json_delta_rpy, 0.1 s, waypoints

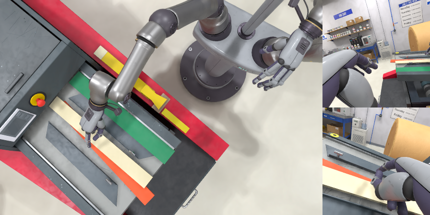R 730 -347 1055, 23 31 -92, 93 -35 12, 0, tips 36 86 104, 29 124 133, 5 28 84, -11 25 77. L 271 41 1275, 41 -32 -85, -91 -20 -36, 106, tips 17 12 136, 28 -115 137, 5 -116 138, -18 -116 134. Camera 580 -147 2075, -5 -4 -100, -48 88 -1

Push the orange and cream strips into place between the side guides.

{"right": {"position": {"x": 27.0, "y": 12.0, "z": -36.0}, "rotation": {"roll": -2.5, "pitch": 3.6, "yaw": 0.2}, "thumb": {"thumb_x": 0.4, "thumb_y": 0.6, "thumb_z": 0.2}, "index": {"index_x": -0.1, "index_y": 0.0, "index_z": 0.0}, "middle": {"middle_x": 0.0, "middle_y": -0.2, "middle_z": 0.3}, "ring": {"ring_x": 0.0, "ring_y": 0.0, "ring_z": -0.2}}, "left": {"position": {"x": 0.6, "y": 0.2, "z": -0.1}, "rotation": {"roll": -0.1, "pitch": 0.1, "yaw": -0.1}}}
